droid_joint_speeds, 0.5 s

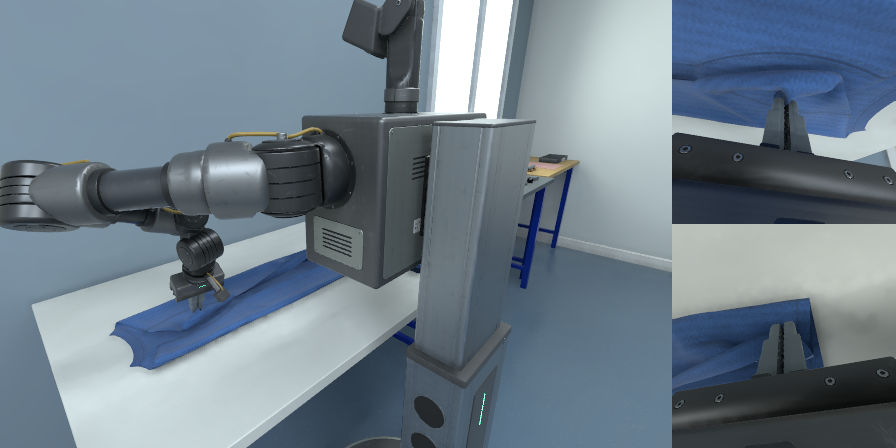R joints 74 34 -101 116 -68 -57 -15, 538 -205 45, 62 0 -79, 0 -100 0, 3. L joints 86 47 -116 133 -62 -48 164, 444 282 58, 47 -4 -88, 7 100 0, 3. Torso joints 745. Base. Camera -339 569 531, 66 -67 -33, -71 -70 -1

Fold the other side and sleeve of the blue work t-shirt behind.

[0.28, -0.04, -0.10, 0.04, -0.10, 0.21, 0.19, 1.00, 0.37, 0.00, 0.09, 0.02, -0.16, 0.39, 0.11, 1.00, -0.004, 0.000, 0.000, 0.000]
